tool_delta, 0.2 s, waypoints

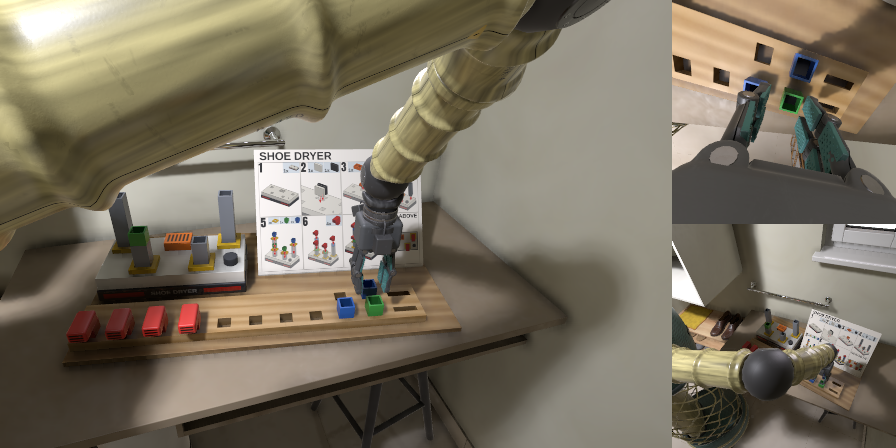R 103 517 663, -1 100 0, 98 1 18, 44. Camera 633, 3 51 86, 100 -6 0

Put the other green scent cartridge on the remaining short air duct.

R497513517499501500500
